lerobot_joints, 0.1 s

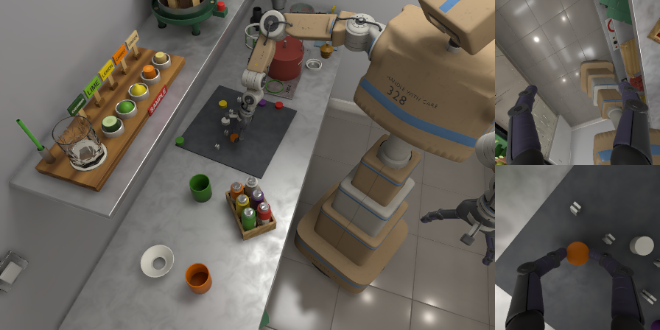R joints 77 71 -124 89 -30 -19 -132, 352 -561 61, 29 -18 -94, -54 -84 0, 31, tips 0 -24 145, 0 24 146. L joints 139 7 -146 61 -81 63 -147, 454 279 488, 0 0 -100, 0 -100 0, 126, tips 0 75 146, 0 -74 147. Torso joints 647. Base. Camera 1007 155 1260, -40 -39 -83, -69 73 -1
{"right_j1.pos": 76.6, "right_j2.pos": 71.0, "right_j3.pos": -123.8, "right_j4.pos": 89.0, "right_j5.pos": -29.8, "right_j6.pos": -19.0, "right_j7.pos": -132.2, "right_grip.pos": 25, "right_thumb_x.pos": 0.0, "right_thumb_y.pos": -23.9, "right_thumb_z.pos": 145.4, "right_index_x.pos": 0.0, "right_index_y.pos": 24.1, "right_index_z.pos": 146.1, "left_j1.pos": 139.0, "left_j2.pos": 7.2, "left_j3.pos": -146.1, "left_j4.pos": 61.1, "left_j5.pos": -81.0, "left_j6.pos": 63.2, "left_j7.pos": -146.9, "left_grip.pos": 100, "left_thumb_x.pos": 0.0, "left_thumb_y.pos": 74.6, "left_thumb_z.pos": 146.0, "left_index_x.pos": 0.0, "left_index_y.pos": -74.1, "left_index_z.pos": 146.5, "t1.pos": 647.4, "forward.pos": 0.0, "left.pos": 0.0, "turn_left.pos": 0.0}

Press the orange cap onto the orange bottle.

{"right_j1.pos": 80.0, "right_j2.pos": 68.6, "right_j3.pos": -122.0, "right_j4.pos": 90.8, "right_j5.pos": -35.3, "right_j6.pos": -19.7, "right_j7.pos": -131.5, "right_grip.pos": 13, "right_thumb_x.pos": 0.0, "right_thumb_y.pos": 0.5, "right_thumb_z.pos": 135.2, "right_index_x.pos": 0.0, "right_index_y.pos": -11.5, "right_index_z.pos": 129.4, "left_j1.pos": 139.0, "left_j2.pos": 7.2, "left_j3.pos": -146.2, "left_j4.pos": 60.9, "left_j5.pos": -80.9, "left_j6.pos": 63.3, "left_j7.pos": -146.9, "left_grip.pos": 100, "left_thumb_x.pos": 0.0, "left_thumb_y.pos": 74.6, "left_thumb_z.pos": 146.0, "left_index_x.pos": 0.0, "left_index_y.pos": -74.1, "left_index_z.pos": 146.5, "t1.pos": 647.4, "forward.pos": 0.0, "left.pos": 0.0, "turn_left.pos": 0.0}
